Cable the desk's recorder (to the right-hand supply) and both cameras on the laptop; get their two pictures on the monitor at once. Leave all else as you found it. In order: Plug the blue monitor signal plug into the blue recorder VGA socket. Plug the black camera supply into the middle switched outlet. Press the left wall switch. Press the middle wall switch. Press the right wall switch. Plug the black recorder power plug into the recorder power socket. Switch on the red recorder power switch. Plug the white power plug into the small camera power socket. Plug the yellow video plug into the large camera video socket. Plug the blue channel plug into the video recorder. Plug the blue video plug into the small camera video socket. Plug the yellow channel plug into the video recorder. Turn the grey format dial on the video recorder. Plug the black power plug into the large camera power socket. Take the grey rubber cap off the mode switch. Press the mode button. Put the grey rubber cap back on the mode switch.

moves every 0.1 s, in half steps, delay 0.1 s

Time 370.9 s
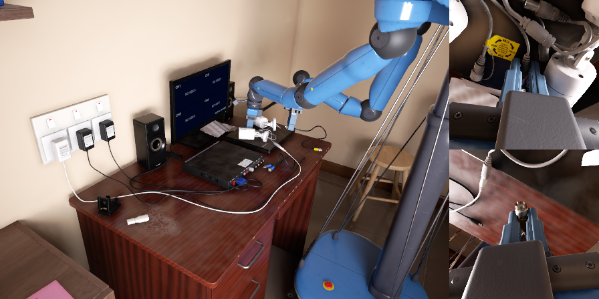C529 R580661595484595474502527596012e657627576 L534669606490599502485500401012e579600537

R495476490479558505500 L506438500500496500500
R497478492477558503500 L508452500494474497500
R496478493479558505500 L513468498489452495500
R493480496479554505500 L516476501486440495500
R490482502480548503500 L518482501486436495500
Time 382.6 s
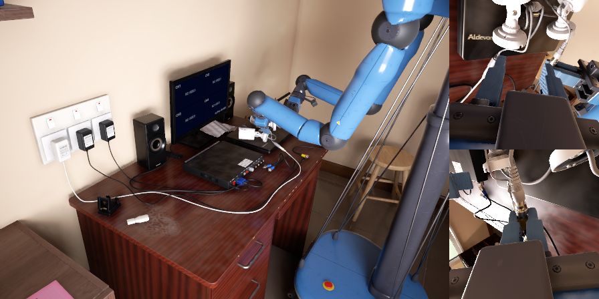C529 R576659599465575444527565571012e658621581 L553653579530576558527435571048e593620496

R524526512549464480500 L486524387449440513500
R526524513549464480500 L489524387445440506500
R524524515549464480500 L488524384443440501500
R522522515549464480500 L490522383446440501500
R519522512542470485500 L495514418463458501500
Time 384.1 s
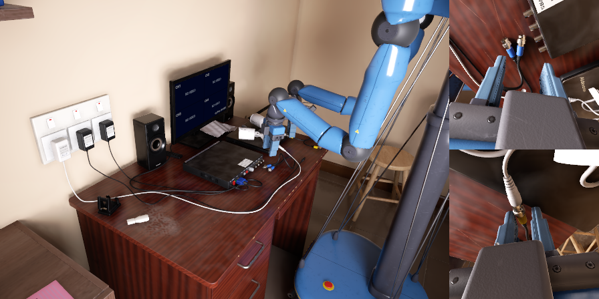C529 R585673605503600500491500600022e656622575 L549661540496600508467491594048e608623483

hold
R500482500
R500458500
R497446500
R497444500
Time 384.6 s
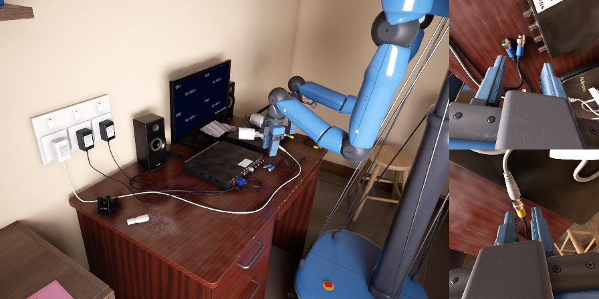C529 R585667605503600500491500600022e656622575 L549661540496600508467491594048e608623483

R500460500
hold
hold
hold
hold
L496510499497498497468
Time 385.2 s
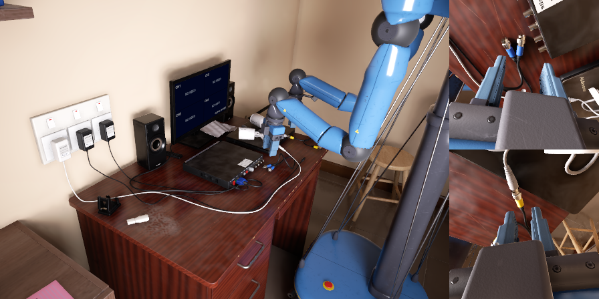C529 R584661605503600500491500600022e654621576 L549661540496600508467491594048e608623483

L493522496496498496500
L493526496494496497500
L493524496496496499500
L491524497496496499500
L491524495494496497500
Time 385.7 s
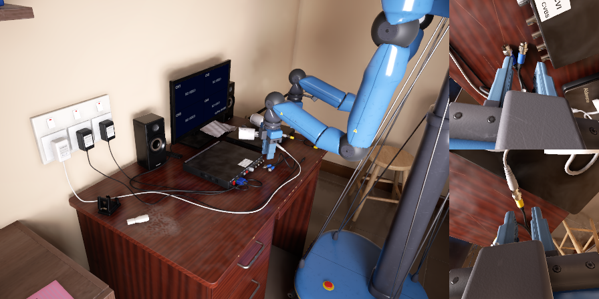C529 R584661605503600500491500600022e654621576 L548666539498600504464495593022e607623484

L491524495494496497500
L491524497496496499500
L496522499
L499522499
L499522499
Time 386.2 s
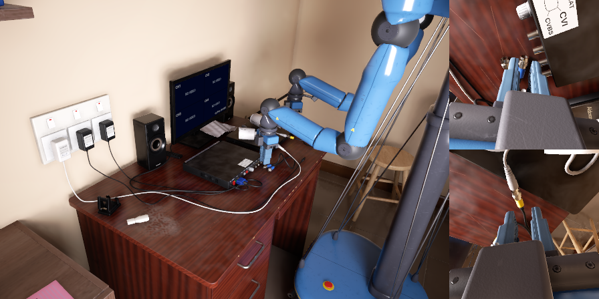C529 R584661605503600500491500600022e654621576 L546673539500600500461500592016e605623486

L501524499499500499500
L501522499
L500520500
L501516499
hold
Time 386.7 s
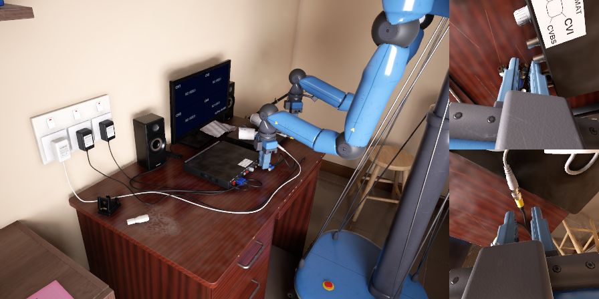C529 R584661605503600500491500600022e654621576 L545678539500600500461500592014e604623486

hold
L500500500
R500498500 L501498501
L509498503
L514498505
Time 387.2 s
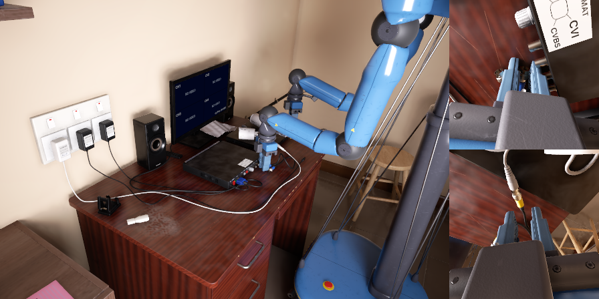C529 R584661605503600500491500600022e654621576 L546680538501600500461501592016e605623486

L517500505
L517500505
L516500507
L516500507
L510500504
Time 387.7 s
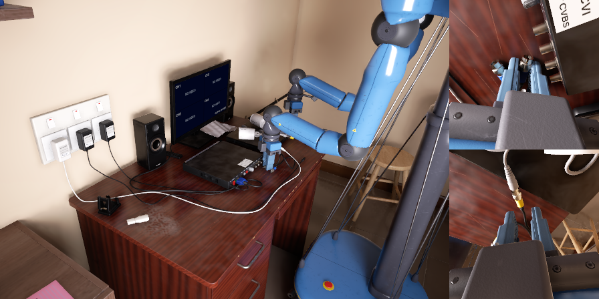C529 R584661605503600500491500600022e654621576 L550680540501600499461501592016e607623485

hold
hold
L500498500500500500484
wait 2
L500500500
hold
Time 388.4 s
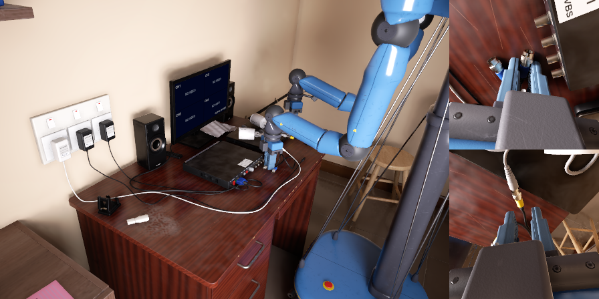C529 R584661605503600500491500600022e654621576 L551680541501600499461501592016e607623484

hold
hold
hold
R496472502506498514500 L500474500
R486444500511498527479 L498452496503502500500
R466446490508494527500 L495458487508516500500
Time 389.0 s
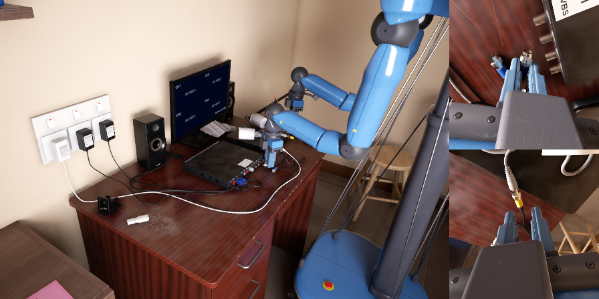C529 R583657605496600503491497599022e656622575 L551676541501600500461500592011e607623484

R441462478502488518500 L490474479516534501500
R416474467498482514500 L482488472521544501500
R404486456495480511500 L481498468525550499500
R404496447492478512500 L481502465525552499500
R409502439492478512500 L481498465526554502500
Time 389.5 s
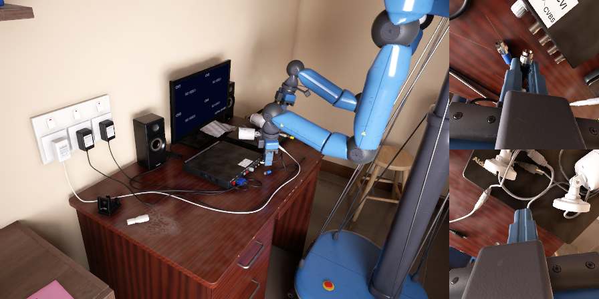C529 R563649596480598500477495597000e649620575 L547671534504598518497482598011e611624480

R419506429492478512500 L486498465526554502500
R426512421493478513500 L486498465524552501500
R430518417492478514500 L484498465524552501500
R437522413490478513500 L485498466523550502500
R447526408490478513500 L490498479513532501500
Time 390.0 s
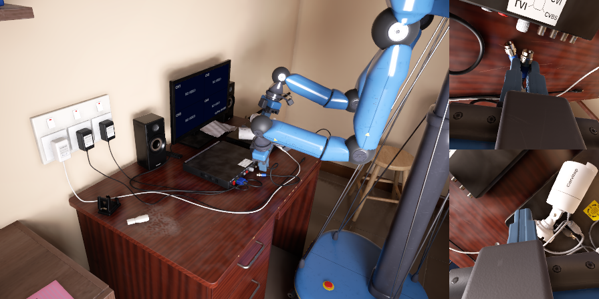C529 R542652575470595488457498591000e637616573 L543671524517591537544459580011e610624480

R458532405490478513500
R466534405489478514500 L503500500500502500500
R475536413490478513500
R487536444493486507500
R495534476
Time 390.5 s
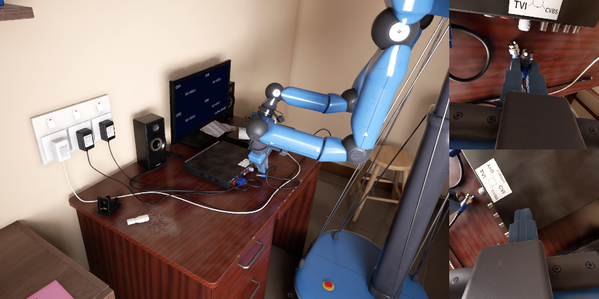C529 R532661550464589473440500580000e633614568 L542671522521590539552456574011e607623480

R500534494
R501532499
R501522501
R500512500
R500508500
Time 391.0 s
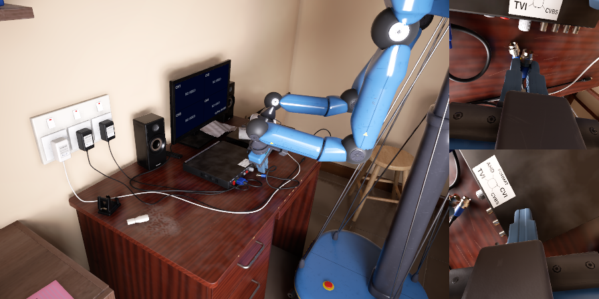C529 R531669549464589472440500580000e632614567 L542671522521590539552456574011e607623480

R500506500
hold
hold
L510500521
L522500540
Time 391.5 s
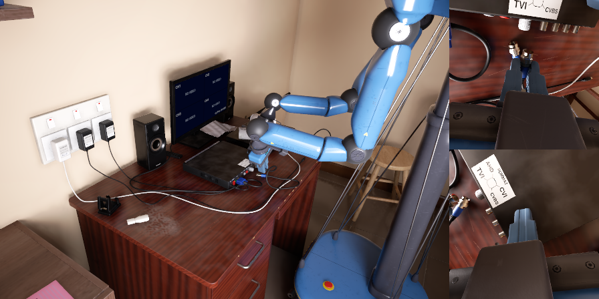C529 R531669549464589472440500580000e632614567 L542671523521590539552456574011e607623480

L530500547
L528500543
L516500526
R500506500
hold
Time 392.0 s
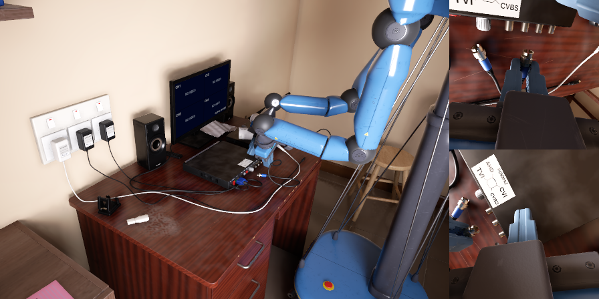C529 R531669549464589472440500580000e632614567 L549671533521590538552457574011e610624480

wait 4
L499500501
hold
hold
hold
L500514503
L502528504
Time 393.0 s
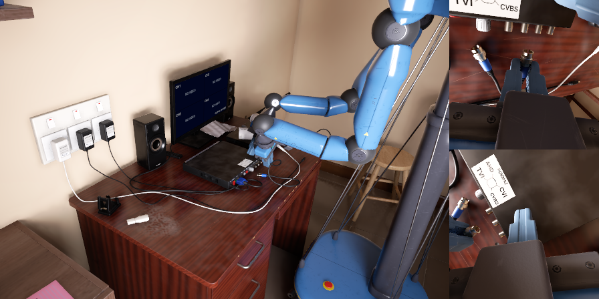C529 R531669549464589472440500580000e632614567 L548671533521590539552456574011e610624480

L502532504
L502530504
L497518506
L494504506
L494500503
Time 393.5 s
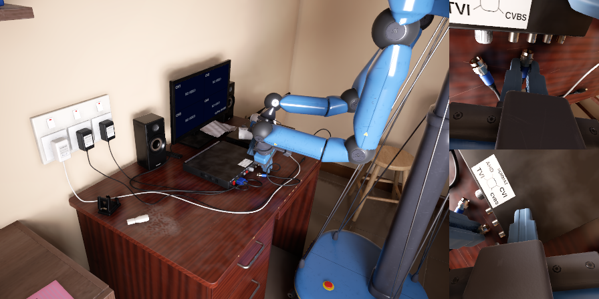C529 R531669549464589472440500580000e632614567 L548678534521590539552456574011e610624480

hold
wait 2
L499498501
L496496502
L494498503
L494500503
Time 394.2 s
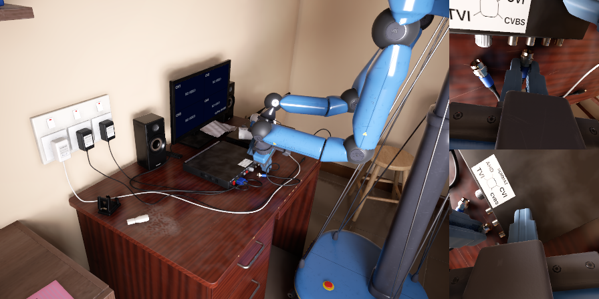C529 R531669549464589472440500580000e632614567 L548677535521590539552456574011e609623480

hold
L499500501
hold
hold
L497500500
L496500502
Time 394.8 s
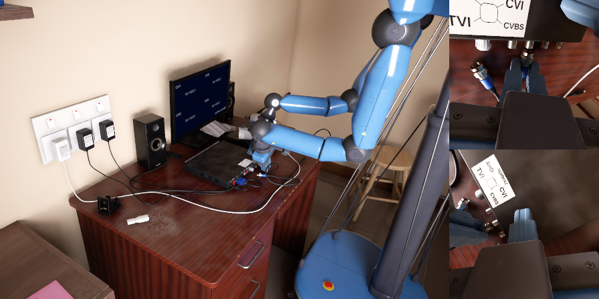C529 R531669549464589472440500580000e632614567 L547677535521590539552456574011e608623481

L496500502
L496500502
L494500503
L496500504
L494500506
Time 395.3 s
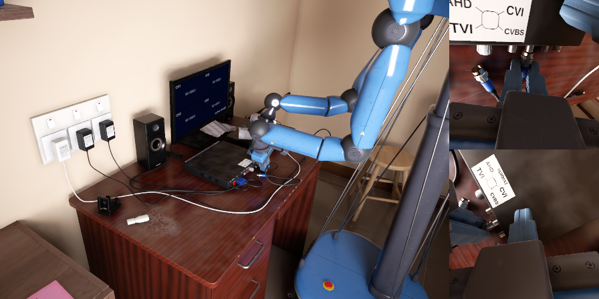C529 R531669549464589472440500580000e632614567 L546677536521590539552456574011e607623481

L492500506
hold
L497500500
hold
hold
L493500504
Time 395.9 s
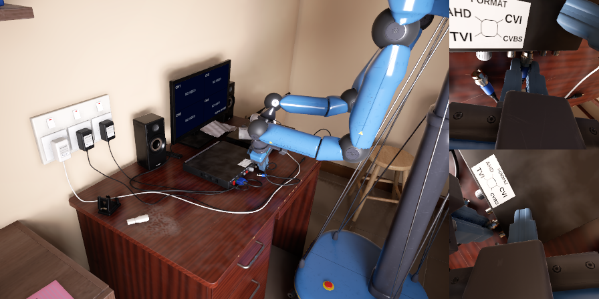C529 R531669549464589472440500580000e632614567 L545677536521590539552456574011e606623482

L489500506
L492500506
R501502501 L493500504500498503500
R506478508 L493500502490498510500
R513452518 L494502500478500518500
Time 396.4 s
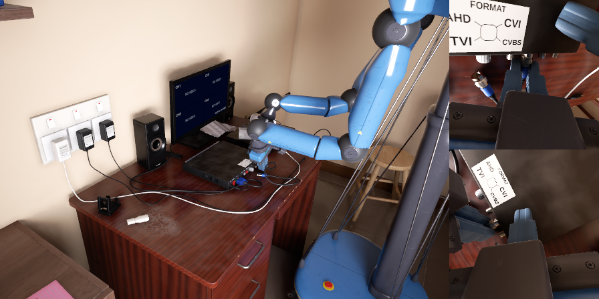C529 R531669549464589472440500580000e632614567 L544677537521590538552457574011e605623482

R525440538 L494502500471500522500
R538442556 L494502500471500522500
R546454568 L494502500472500521500
R550472575 L494502500472500521500
R554486579 L494500500472500521500
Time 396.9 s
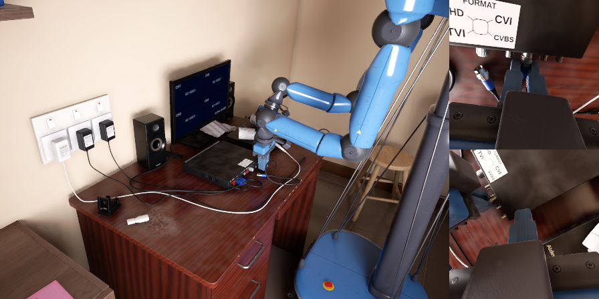C529 R540655561463589472440500580000e639617571 L544678537504599514557486581011e607623483

R556494583 L494500500472500521500
R556496583 L494500500472500521500
R557496582 L494500500472500521500
R557496582 L494500500472500521500
R552496576 L494500500472500521500
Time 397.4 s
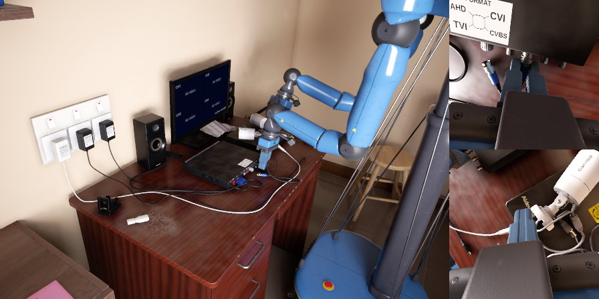C529 R556652584463589472440500580000e650620576 L544678536485598486556520580011e606623485

R532500547 L494500500472500521500
R509502517 L494500500472500521500
L494500500472500521500
L496500499472500521500
L496500499472500521500
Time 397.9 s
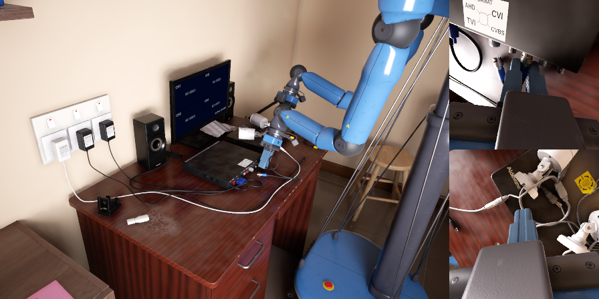C529 R563652594464589472440500580000e654621577 L543677536466585460549552570011e605622491

L496500499474500519500
L497500500486500512500
L497500500496500504500
hold
hold
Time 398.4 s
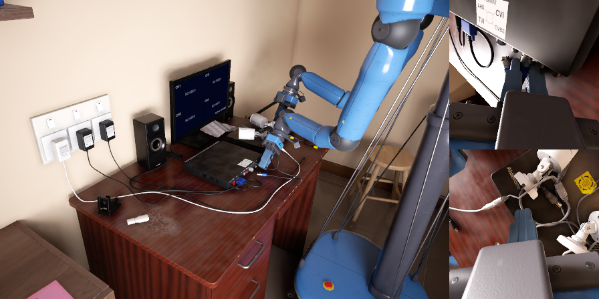C529 R563652594464589472440500580000e653621577 L543677535456572446541569559011e604621497

L501500499
L504500496
hold
hold
hold
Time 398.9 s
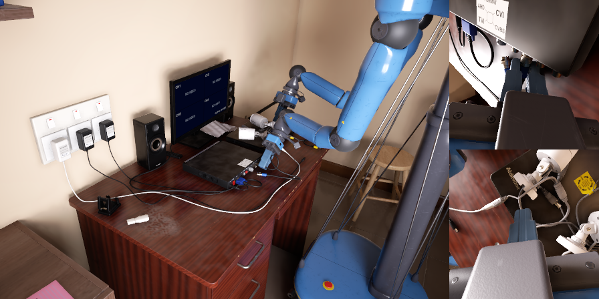C529 R563652594464589472440501580000e653621577 L543677535456572446541569559011e604622496

L501500499500500500510
L499500499500500500509
hold
L499500499
hold
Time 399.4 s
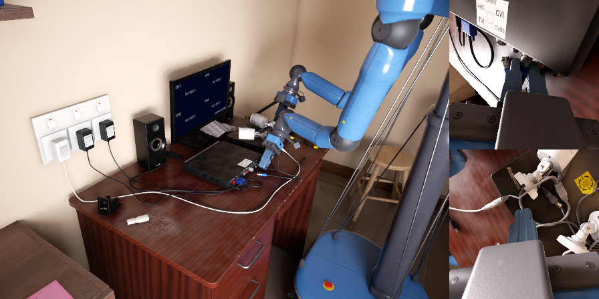C529 R563652594464589472440500580000e653621577 L543677535456571446541570559016e604621496

hold
hold
R485508507517476488540 L512486519507506501500
R469514512536454476540 L522466535513510504529
R462514514540446472540 L521454533514510505500
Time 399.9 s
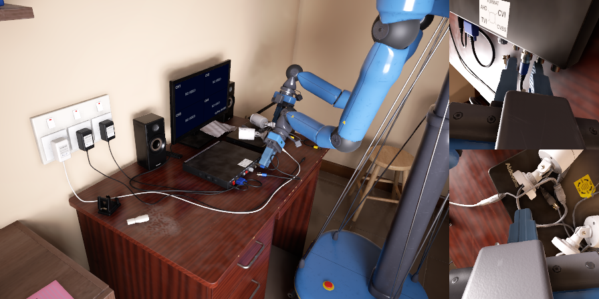C529 R561653595473593477430497571000e650620578 L544674538453573450542568560020e604622496

R462514514540446472540 L512452519517506500500
R461512515540446472530 L496452499534488485500
R464510515538450475500 L480452475550472470500
R478504509525470485500 L472466460557464463500
R493500502510490495500 L472484448554460458500
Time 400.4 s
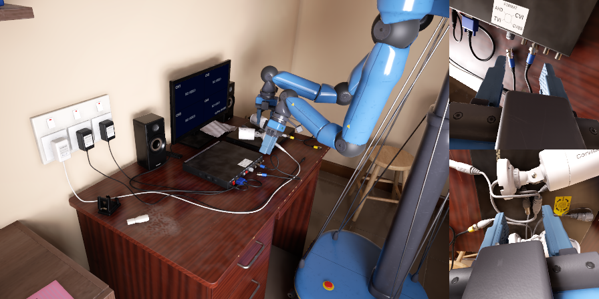C529 R550657599502600506404500529048e627611579 L544661538468591473541539582048e606623490

L479508438548458449500
L483522440541460448500
L489516462523476467500
hold
L503502500499498499500
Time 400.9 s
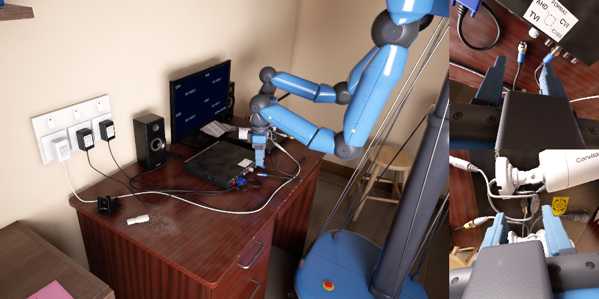C529 R550657599503600509404500527048e626610578 L539663525510599504519494598048e602623485

L503500500
hold
hold
R500500500
hold
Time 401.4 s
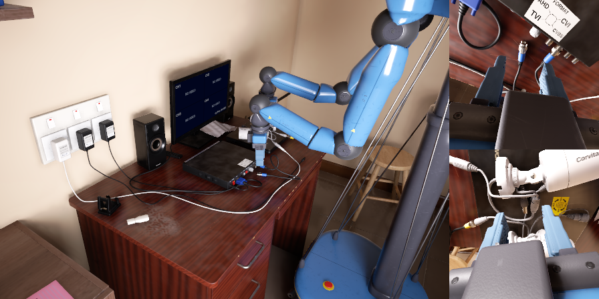C529 R550657599502600508404500527048e626610578 L539663525510599503518495598048e601623485

R500502503
hold
hold
hold
R503504497499502501470 L499500501503500506474
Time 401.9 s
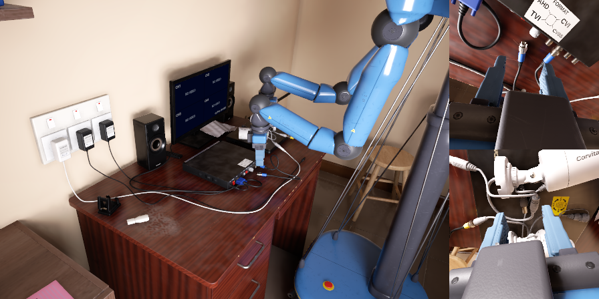C529 R550657600502600508404500527048e626610578 L539663525510599503518495598048e601623485

R507510498497504500500 L499500501506500511500
R508512500 L500500500
R508510500499504501500
R508512500499504501500
R507512498497504500500
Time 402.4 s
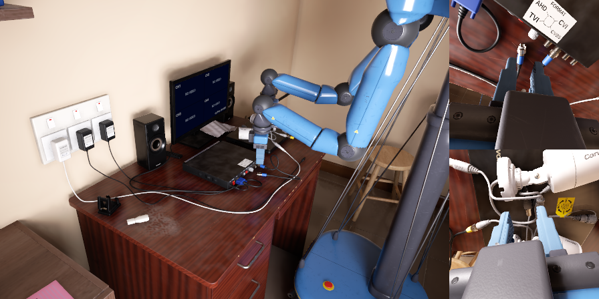C529 R552660599502600507405500530026e628611578 L539664525505600506518494598022e604623484

R507512498
R506514500499502501500
R506518500499502501500
R504524501
R501528501
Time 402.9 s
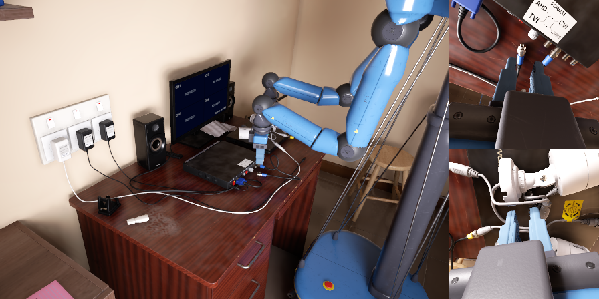C529 R553664599502600505405500532018e630612578 L539664525505600506518494598022e604623484

R501528501
R500516500 L504508498500500497500
L510518498497498494500
R494498503 L510520498496498493500
R490500505 L510520498496498493500
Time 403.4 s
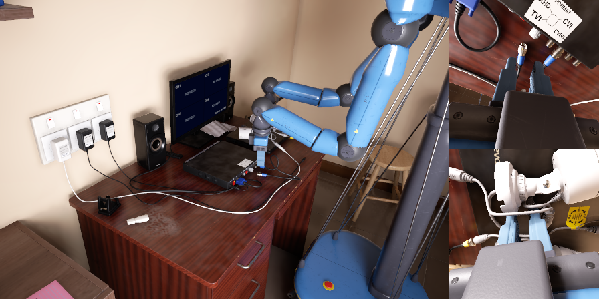C529 R553669600502600505405500532018e630612578 L540666525507600504517495598022e604623484

R487500505 L510520498494498494500
R489498503 L510520498494498494500
R493498504 L510520498496498493500
R499500504 L510520498497498494500
R503506503 L508522500498500496500
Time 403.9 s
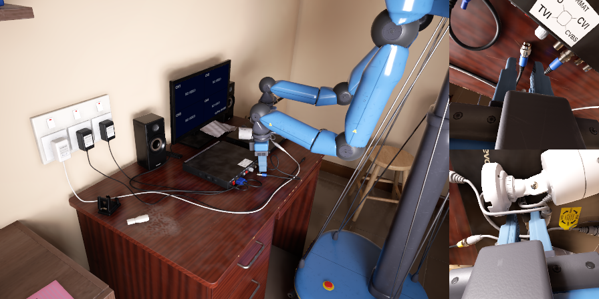C529 R551669601502600505405500532018e628611579 L543672524514599500515498599022e603623484

R503514500 L507526498498500496500
R500516500 L506528500497500497500
R500514500 L506526500497500497500
R500508500 L504516498
hold
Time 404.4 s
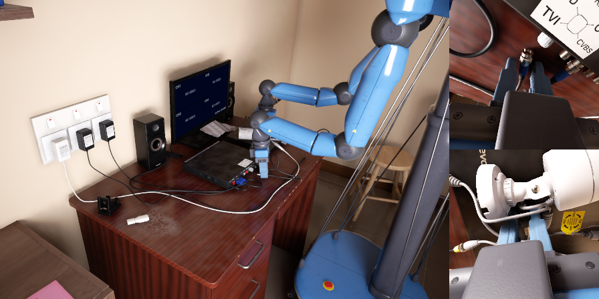C529 R551672601502600505405500532018e628611579 L544679524517599498515500599022e603623485

hold
hold
hold
R500500500500500500482 L500500500500500500478
hold
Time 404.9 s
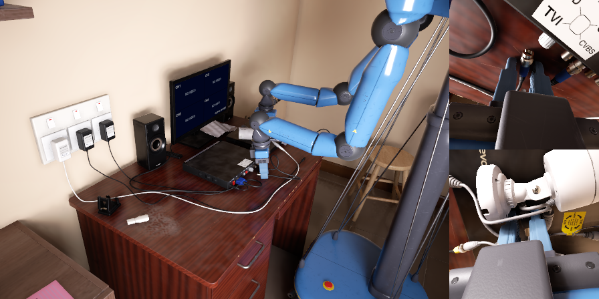C529 R551672601502600505405500532018e628611579 L545679524517599498515500599022e603623484

hold
hold
hold
hold
hold
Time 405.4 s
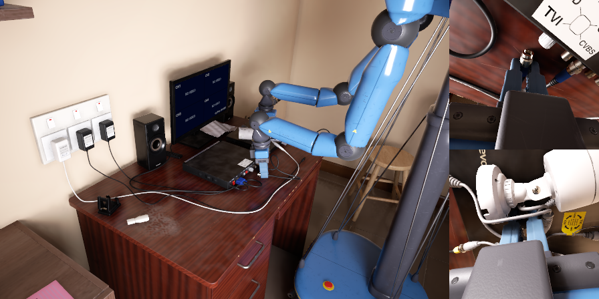C529 R551672601502600505405500532012e628611579 L545679524517599498515500599011e603623484

hold
R500470500 L492472503506500508500
R500444500500502503500 L482444505510498518500
R500442500497508503500 L482434505513498521500
R503452500494516500500 L483434506513500518500
R503462497487532496500 L485432510517502517500
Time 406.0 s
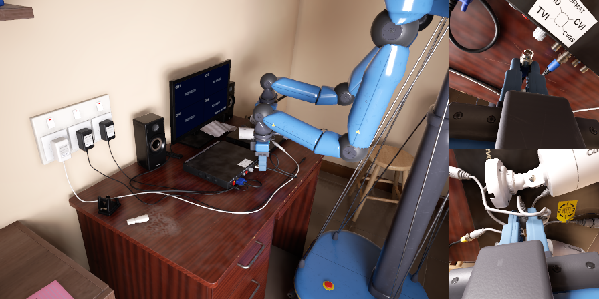C529 R551664601500600504406499535012e628611579 L541670525506600505514495599011e606623483

R504476496479546491500 L491430516524508512500
R504482496474552489500 L501430525531516505500
R503482494474554492500 L512432534535522498500
R504482493474556492500 L525448546538526489500
R504482493472558492500 L538466558538528483500
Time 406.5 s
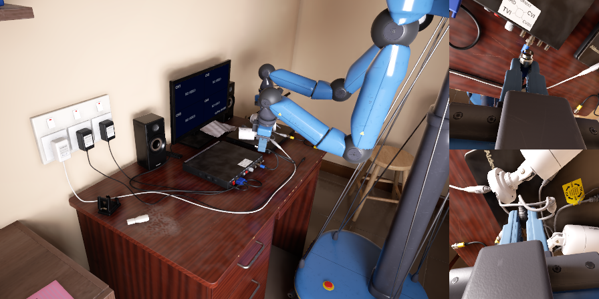C529 R552656600505599484429514569012e625608584 L541650531500596529526472592011e608623481

R504482493472558492500 L547482567535528481500
R504484493470556491500 L553494572532528478500
R505484491463554492500 L556498575529530475500
R505484491460554495500 L554500574528532474500
R505484491459550497500 L550504572528534471500
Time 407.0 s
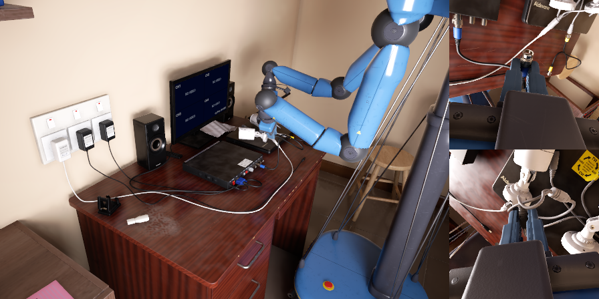C529 R553652598496589455477543587012e627608590 L553646549528579554540439569011e605623483

R505484491459548497500 L547508572526534470500
R505484491460546495500 L542512572523532470500
R507486493462546497500 L536514573522532468500
R504486496466546504500 L530516570522532468500
R503486497471546511500 L523514563520528473500
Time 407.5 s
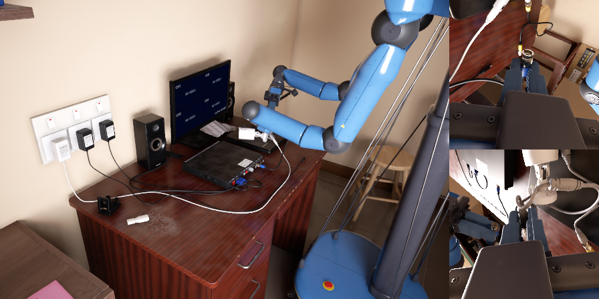C529 R555647595472568432516573567012e638613591 L566648570566552554536415538011e593620492

R504484498474546516500 L504508551512518484500
R504484501475548518500 L487502534503506494500
R504484501475550518500 L488500516
R504484501478548518500
R503490500486530512500 L500500500500500500500
